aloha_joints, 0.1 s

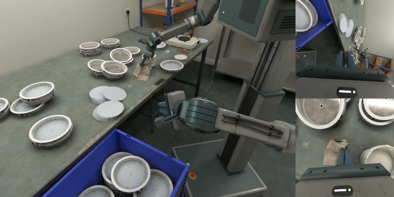R joints -23 50 100 33 -50 -147, 420 -556 831, 43 -14 -89, -31 -95 0, 2. L joints -3 22 115 75 -80 -151, 463 171 1003, 24 -83 -51, 10 -50 86, 12. Torso joints 880. Camera 607 657 1412, -15 -79 -59, -98 19 -1
[-0.046, 0.386, 2.012, 1.316, -1.400, -2.633, 0.11, -0.393, 0.881, 1.737, 0.572, -0.873, -2.567, 0.02, 0.880]

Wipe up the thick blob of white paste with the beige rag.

[-0.046, 0.387, 2.012, 1.316, -1.400, -2.633, 0.11, -0.382, 0.851, 1.729, 0.549, -0.883, -2.567, 0.04, 0.880]
